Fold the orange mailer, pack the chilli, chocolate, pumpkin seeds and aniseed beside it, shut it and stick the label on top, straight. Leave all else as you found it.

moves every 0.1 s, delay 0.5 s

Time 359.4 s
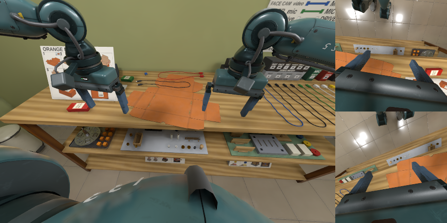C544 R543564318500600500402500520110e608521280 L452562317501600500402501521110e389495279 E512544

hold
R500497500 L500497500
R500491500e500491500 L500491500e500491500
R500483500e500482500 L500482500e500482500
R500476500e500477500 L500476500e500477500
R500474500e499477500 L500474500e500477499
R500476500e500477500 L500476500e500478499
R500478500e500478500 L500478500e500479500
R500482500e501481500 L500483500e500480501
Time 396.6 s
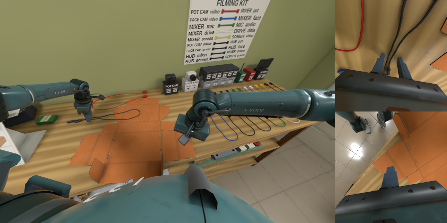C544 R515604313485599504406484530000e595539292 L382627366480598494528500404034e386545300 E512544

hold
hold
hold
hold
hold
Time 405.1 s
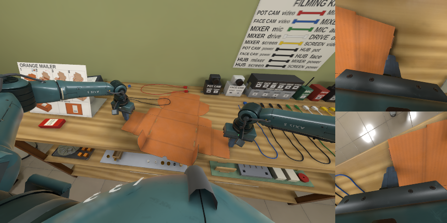C544 R579626323505600498404506527000e620545268 L442627363495600502404495527000e397544310 E512544

R523499498500497500500e505497490 L522500489500498500500
R516500499e503496494 L516500491
R510499500 L510499494
R503494500 L506494497
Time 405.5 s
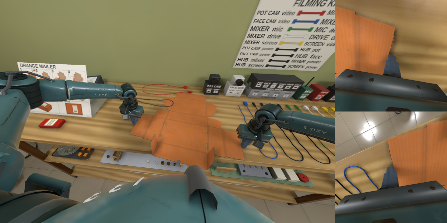C544 R592626322505600499403505524000e624545262 L453627356495600501403494523000e401543313 E512544

R498487501 L505487499500499499500
R494482502 L506482499
R490480502 L509480499
R487481503 L512481498
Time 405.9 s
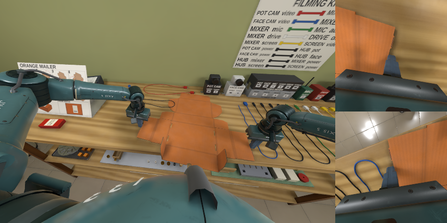C544 R601626322505600499402505521000e626544258 L461627351494600501402494521000e405543315 E512544

R486484503 L513484498
R488490503 L511489498
R493495502
R502500500 L496500502
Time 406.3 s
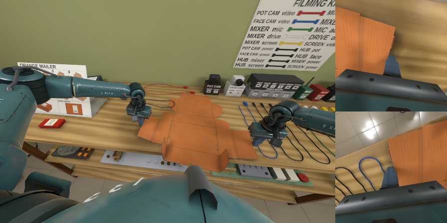C544 R601620322506600499402506521000e627542257 L463621351494600501402494520000e405541315 E512544

R510502498 L489503503
R509502498 L490502502
L495501501
hold
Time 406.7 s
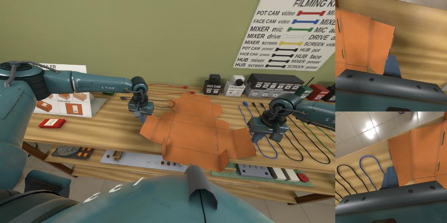C544 R598614323506600499402506521000e627540258 L467615350494600501402494520000e406538316 E512544

hold
hold
hold
R506512498 L493512501
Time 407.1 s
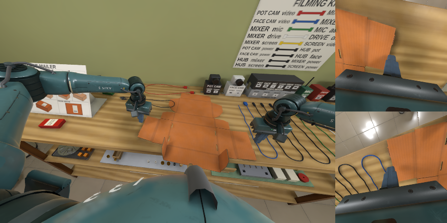C544 R601615322505600499402505521000e627540256 L464615351495600501402495520000e404538315 E512544

R512524497 L488523502
R509528497 L491528502
R503525499 L498525501
R497515501 L503516499
R495504502 L505505499
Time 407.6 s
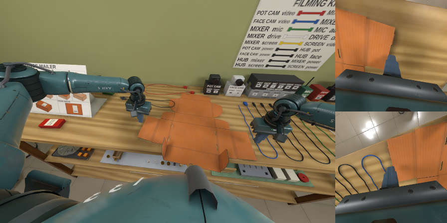C544 R601615322505600499402505521000e627540256 L464616351495600501402495520000e404538315 E512544

R494493502 L505493499
R495486501 L505485499
R494479501e501488500 L507478499
R490474502e500487501 L510473498
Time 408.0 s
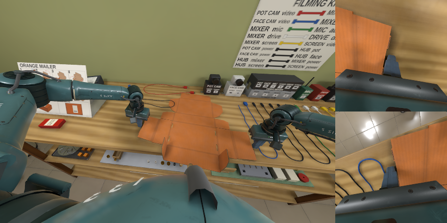C544 R604626321505600499402505521000e627544256 L461627351495600501402495520000e404543315 E512544

R485469504 L516469497
R480466505 L521466496
R475466506 L526466495
R470468507 L530468494e518484508
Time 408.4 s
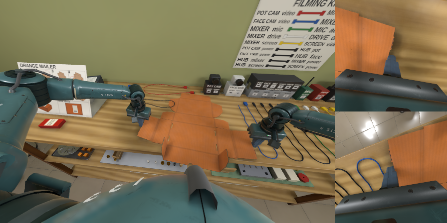C544 R601623322505600499402505521000e627544257 L463623351495600501402494520000e405543315 E512544

R465472508 L535471493e525483510
R462476508 L538475492
R460481509 L541481492
R459486509e482490525 L541486492
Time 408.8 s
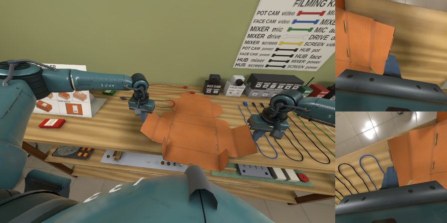C544 R595609323506600499402506521000e626539258 L469610350494600501402494520000e406538316 E512544

R461492509 L540492493
R466497508 L534496494
L519499496
R500501500 L500501500
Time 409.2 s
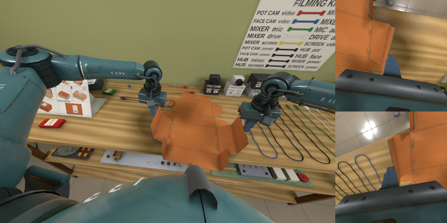C544 R580597326506600499402506521000e622534265 L484598346494600501402494520000e416531320 E512544

R522502495 L477502505
R539504492 L460504508
R547511490 L453511510
R548519489 L452519510
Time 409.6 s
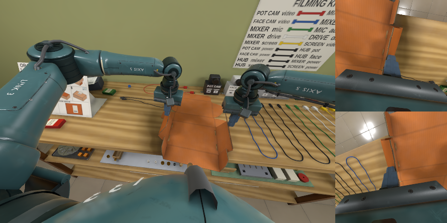C544 R565594329506600499402506520000e614531275 L500595343494600501402494520000e430529324 E512544

R546525490 L455526509e466510487
R542528491 L458528508e473509488
R537528491e509507482 L462528508
R533525492 L467526507
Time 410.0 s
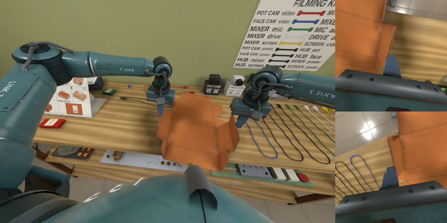C544 R576595327505600499402505521000e618532271 L488596346495600501402495520000e423530322 E512544

R520515496 L480516504
hold
R501500500
R500500500 L500500500
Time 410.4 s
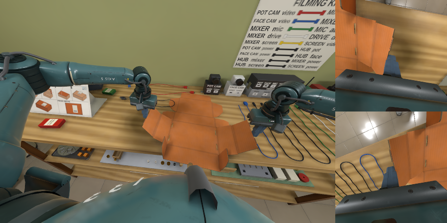C544 R595606323505600499402505521000e626537259 L469606350495600501402495520000e408533317 E512544

R500500503 L501500504
R504501520 L504501521
R509503538 L508503538
R511505547 L510504547499501500500
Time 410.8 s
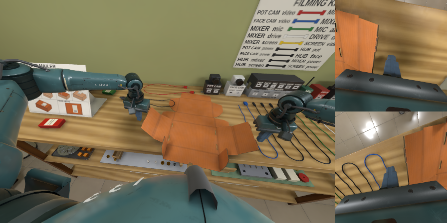C544 R602611322505600499402505521000e628538255 L462612351495600501402495520000e403537314 E512544

R510505547 L511503548
R504504545 L515504545
R494507542 L521506539
R478510532 L533510521
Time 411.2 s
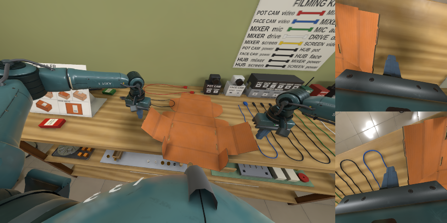C544 R604612330505600499402505521000e625539261 L464613360495600501402495520000e408538317 E512544

R464514519 L541514503
R465522510 L537522495502501500500
R475529506500501499500 L527529495
R487526503 L514526497
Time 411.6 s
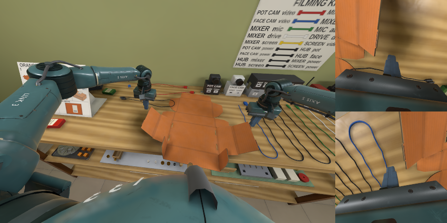C544 R605614349505600499402505521000e613543277 L471615379495600500402495521000e425542324 E512544

R496517501 L505517499
R500507500 L500507500
hold
R500504499
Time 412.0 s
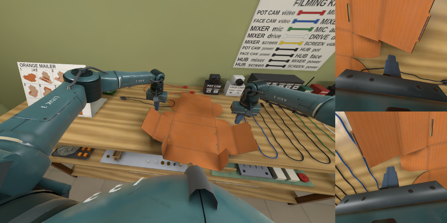C544 R592623355505600498402505521000e605548285 L485624379495600501402495521000e439548326 E512544

hold
R499503500
R497502501 L503502498
R495501502 L506501497
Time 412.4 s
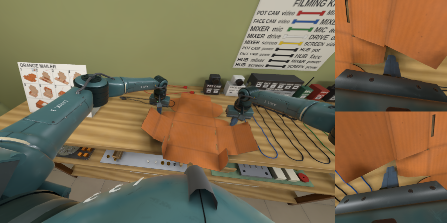C544 R591627356506600499403506522000e603550286 L487628379495600502402495521000e440550326 E512544

R493501503 L508501496
R493500502 L506500498
R495498501 L504498499
R499496500 L503496499
R506496498 L509496497
R512497495 L516497495
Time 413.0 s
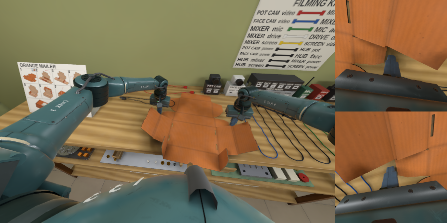C544 R590627356506600499403506522000e603550286 L487628378495600502402495521000e441550326 E512544

R516499494 L520499493
R516499494 L520499493
R509497496 L513497496
R502493499501500501500 L507493498
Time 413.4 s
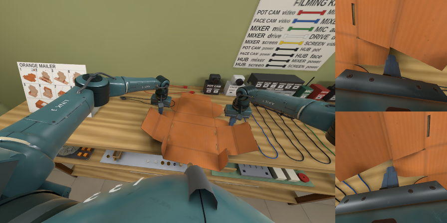C544 R589626356506600498403506522000e602549286 L489627377494600501402494521000e441550325 E512544

R497487501501500502500e503491499 L505487499499500498500
R494482502 L506482499
R491480503500500502500 L509479498500500498500
R488480503 L512480497500500498500
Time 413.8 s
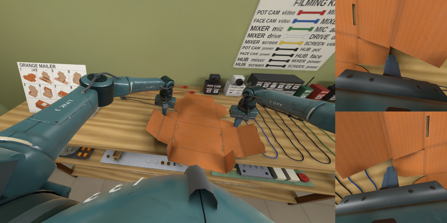C544 R595626353506600498403506522000e606549284 L495627375494600501402494521000e445550325 E512544

R487483503500499502500 L513483497
R490489502 L510489498
R504504499500500500500 L497503501500500500500
R517517496500500498500 L484517504500500501500e493504500
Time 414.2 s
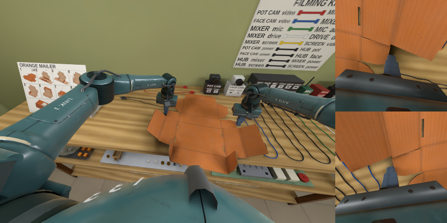C544 R596621353505600499403505522000e608546283 L497622374495600501402495521000e446548326 E512544

R518527496 L482527504
R510527498 L490527502
R500518499 L500518500
R494505501500500501500 L507504499
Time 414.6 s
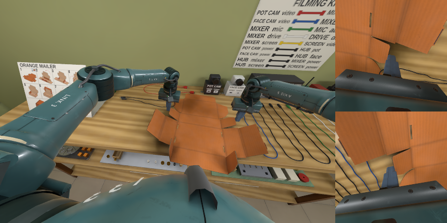C544 R592614354503600499402503521000e607543283 L501615374496600501402496521000e447544326 E512544

R491492502 L509492498500500499500
R490483503500500501500 L509483498500500498500
R485478504501500502500 L514479497
R481478505 L518478496
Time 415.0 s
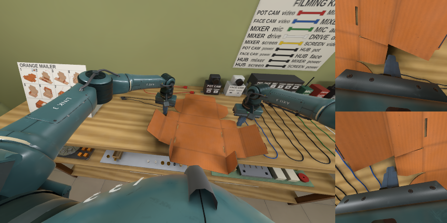C544 R598624353505600499402505522000e608548282 L495625375495600501402495521000e445548326 E512544

R477480506501500502500 L524479495500500498500
R473482507500500502500 L527482494499500497500
R470486507500500502500 L529486494
R470491507501500502500 L529491494500500498500
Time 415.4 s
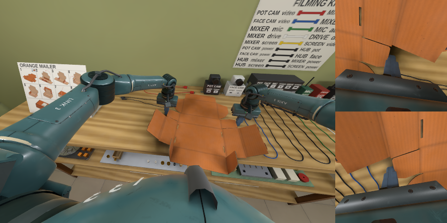C544 R595622353504600499402504522000e607547283 L498623374496600501402496521000e446548326 E512544

R471496507501500504500 L529496493500500497500
R472500507501500505500 L529501493499500495500
R473507506501500506500 L528507494498500494500
R474512506501500506500 L526512494499500494500
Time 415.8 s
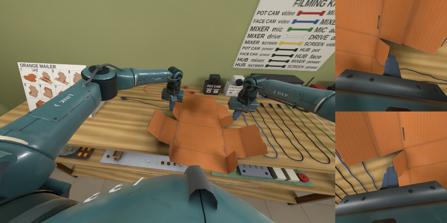C544 R586613356502600500402502522000e605543285 L507614372499600500402499521000e450544326 E512544

R476517505501500505500 L524517495499500495500
R478520505502500505500 L521521495499500495500
R484523504502500505500 L516523496499500495500
R489522503501500505500 L511522498499500496500
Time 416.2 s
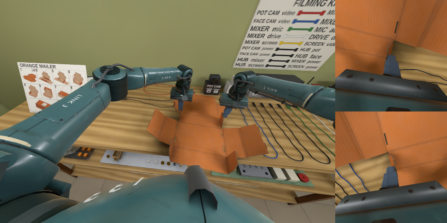C544 R574611358497600500402497522000e601543288 L519612369503600499402503521000e459544325 E512544

R494514501 L506514499500500497500
R499503500 L502502500
R504486499 L495486501
R509472498e511482495 L491473502
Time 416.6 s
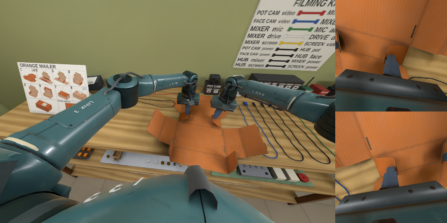C544 R563617360489599502403489521000e597548291 L530619367511599497403511521000e466550322 E512544

R513467496 L487467502
R514468494 L485467501
R516469492 L482470500
R516473491 L482473499
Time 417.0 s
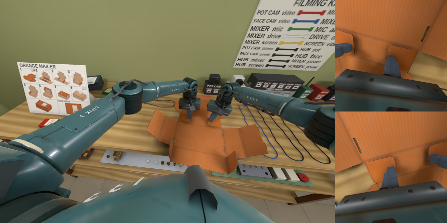C544 R560623361485599503404484521000e595552291 L533624366515599497403516521000e468554321 E512544

R510484494 L488483498
R503494498 L496494499
hold
hold
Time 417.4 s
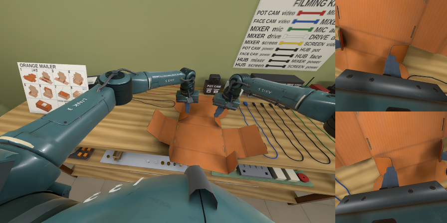C544 R565611359485599503404484521000e601544288 L528612367515599497403516521000e459546324 E512544

hold
hold
hold
R497500479500500499500 L508502482500500502540
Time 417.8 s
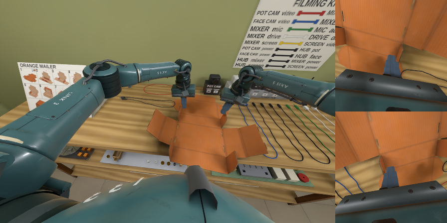C544 R569603357485599503403485521000e605541285 L523604367515599497403516521000e453542326 E512544

R494498457500500498500 L516503464501500503540
R494497447500500498500 L519503456501500504540
R493497447499500498500e524491472 L518503456501500504540e509492500
R492498448499500498500 L518505457501500504540e512492498
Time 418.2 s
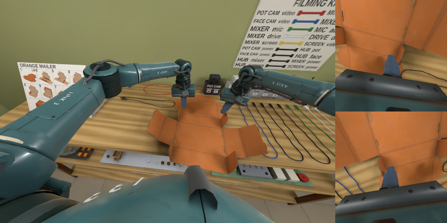C544 R569603357485599503404485521000e605541285 L523604367515599497403516521000e453542326 E512544

R492497448499500498500 L518508459501500504540
R493498447499500497500 L514521468501500504540
R493498447499500497500 L509535479500500504540
R492498448498500498500 L504543490500501504540
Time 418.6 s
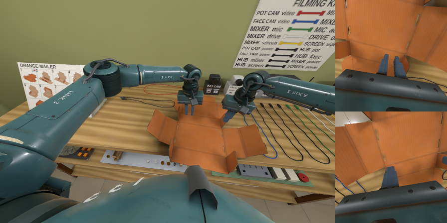C544 R567602340488599503403487521000e614539277 L529605352510599498403511521021e453540326 E512544

R492498448498500498500 L501543498501501504535
R493499448499500498500e508497480 L500532500
R493502450499500498500 L500519500
R494517462499500497500 L499510500
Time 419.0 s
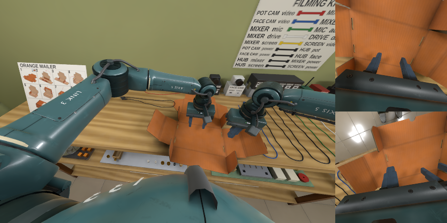C544 R564602317492600503403491521000e622536266 L535612337504600499402504521057e460540325 E512544

R497535477498500497500 L499512500
R499547490498500498500 L499512500
R501547499499500498500
R502529505
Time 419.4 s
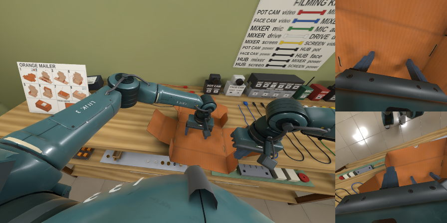C544 R561600295495600502402495521000e627535256 L536626335500600500402500522091e466548323 E512544

R502507507
R502493508
R502487508
R503484510e501487500
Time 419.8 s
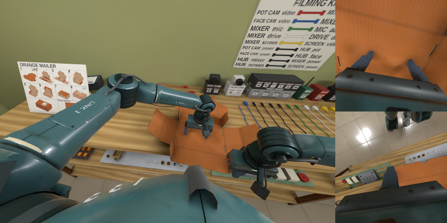C544 R560618287500600500402500521000e627543258 L536627336501600500402501522095e466549323 E512544

R504482513e501488501
R504483516e500490501
R505485520
R506486524
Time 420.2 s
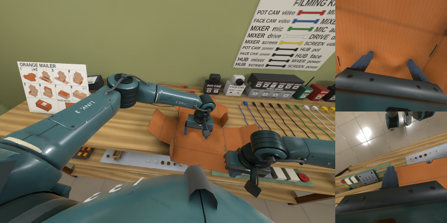C544 R561618289500600500402500521000e627543259 L536626336501600500402501522095e466549323 E512544

R507488529
R507493529 L499512499
R508497530
R508502529
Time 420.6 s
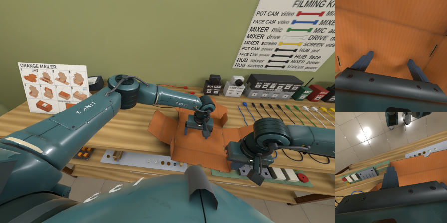C544 R562611295500600499402500521000e626539260 L537628336501600500402501522095e466549323 E512544

R507506528
R506509525
R506510521
R504508514
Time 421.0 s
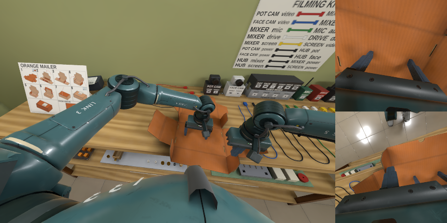C544 R564608305500600500402500521000e625538262 L537628336501600500402501522095e466549323 E512544

R502503507
R501491501e500492499
R501480500
R503476509
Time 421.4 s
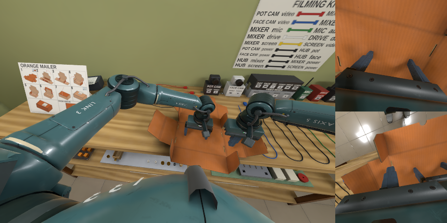C544 R567610317500600500402500521000e622539267 L537628336501600500402501522095e466549323 E512544

R504478517
R503486514
R502496506
hold
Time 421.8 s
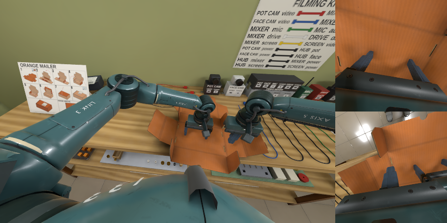C544 R567607318500600500402500521000e621537268 L537627336501600500402501522095e466549323 E512544

hold
hold
hold
R501502502
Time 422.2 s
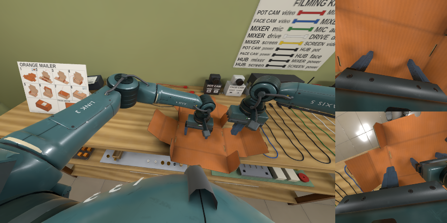C544 R568599322500600500402500521000e620534269 L537627335501600500402501522095e466549323 E512544

R502502503
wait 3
R505501481
R510502460
R513504451
